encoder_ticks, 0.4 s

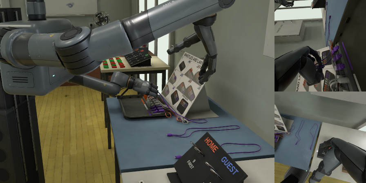R joints 80 49 -44 57 -88 107 -152, 588 -137 385, -62 24 -74, 78 15 -61, 96, tips 17 -13 122, 29 106 123, 6 107 125, -18 107 121. L joints -42 37 5 117 -19 2 -3, 432 446 85, 70 48 -52, -68 69 -27, 0, tips 17 -34 108, 25 -55 109, 6 -44 66, -13 -42 58. Torso joints 657. Base. Camera 597 -975 558, -18 94 -30, 98 18 -1
2953,2605,1550,2696,1044,3266,320,96,17,-13,122,29,106,123,6,107,125,-18,107,121,1568,2464,2100,3377,1834,2069,2019,0,17,-34,108,25,-55,109,6,-44,66,-13,-42,58,657,0,0,2048

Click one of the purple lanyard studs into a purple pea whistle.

2953,2606,1550,2698,1044,3265,322,96,17,-13,122,29,106,124,6,107,125,-18,107,121,1575,2320,2097,3327,1777,2133,1929,0,18,-37,107,25,-53,108,6,-44,66,-13,-41,60,657,0,0,2048
